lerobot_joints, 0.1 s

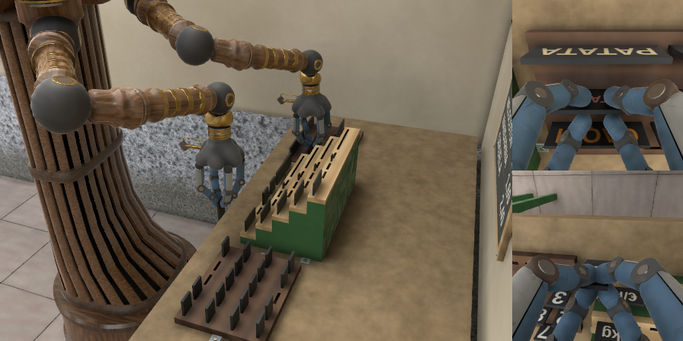R joints 59 90 -108 126 74 -84 30, 545 -296 111, 4 -17 -99, 77 64 -8, 6, tips 0 -13 176, 11 -2 176, -2 12 176, -12 1 176. L joints -50 86 107 100 -78 -72 -104, 696 213 60, 7 0 -100, -64 77 -5, 28, tips 0 24 179, 23 0 178, 0 -24 179, -24 0 179. Torso joints 340. Base. Camera 971 -1360 880, -25 82 -51, 96 29 -1
{"right_j1.pos": 58.7, "right_j2.pos": 90.2, "right_j3.pos": -107.5, "right_j4.pos": 126.1, "right_j5.pos": 73.9, "right_j6.pos": -84.0, "right_j7.pos": 29.7, "right_grip.pos": 3, "right_thumb_x.pos": 0.0, "right_thumb_y.pos": -13.3, "right_thumb_z.pos": 175.8, "right_index_x.pos": 11.2, "right_index_y.pos": -2.4, "right_index_z.pos": 175.7, "right_middle_x.pos": -1.6, "right_middle_y.pos": 12.0, "right_middle_z.pos": 175.8, "right_ring_x.pos": -12.4, "right_ring_y.pos": 1.5, "right_ring_z.pos": 175.7, "left_j1.pos": -49.5, "left_j2.pos": 85.5, "left_j3.pos": 107.3, "left_j4.pos": 100.3, "left_j5.pos": -78.5, "left_j6.pos": -71.6, "left_j7.pos": -103.6, "left_grip.pos": 14, "left_thumb_x.pos": 0.0, "left_thumb_y.pos": 23.6, "left_thumb_z.pos": 178.8, "left_index_x.pos": 23.2, "left_index_y.pos": 0.0, "left_index_z.pos": 178.4, "left_middle_x.pos": 0.0, "left_middle_y.pos": -23.8, "left_middle_z.pos": 179.2, "left_ring_x.pos": -23.7, "left_ring_y.pos": 0.1, "left_ring_z.pos": 179.1, "t1.pos": 339.9, "forward.pos": 0.0, "left.pos": 0.0, "turn_left.pos": 0.0}

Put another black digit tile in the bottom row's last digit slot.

{"right_j1.pos": 51.8, "right_j2.pos": 88.1, "right_j3.pos": -106.7, "right_j4.pos": 121.5, "right_j5.pos": 74.4, "right_j6.pos": -85.2, "right_j7.pos": 31.9, "right_grip.pos": 0, "right_thumb_x.pos": 0.0, "right_thumb_y.pos": 6.2, "right_thumb_z.pos": 162.1, "right_index_x.pos": -19.8, "right_index_y.pos": 2.6, "right_index_z.pos": 151.7, "right_middle_x.pos": 1.5, "right_middle_y.pos": -18.8, "right_middle_z.pos": 152.8, "right_ring_x.pos": 18.6, "right_ring_y.pos": -3.4, "right_ring_z.pos": 152.7, "left_j1.pos": -49.5, "left_j2.pos": 85.0, "left_j3.pos": 107.7, "left_j4.pos": 100.0, "left_j5.pos": -77.9, "left_j6.pos": -71.2, "left_j7.pos": -103.6, "left_grip.pos": 14, "left_thumb_x.pos": 0.0, "left_thumb_y.pos": 24.2, "left_thumb_z.pos": 178.7, "left_index_x.pos": 23.5, "left_index_y.pos": -0.1, "left_index_z.pos": 178.6, "left_middle_x.pos": 0.0, "left_middle_y.pos": -23.7, "left_middle_z.pos": 179.2, "left_ring_x.pos": -24.3, "left_ring_y.pos": 0.3, "left_ring_z.pos": 178.3, "t1.pos": 347.5, "forward.pos": 0.1, "left.pos": -0.2, "turn_left.pos": 0.0}
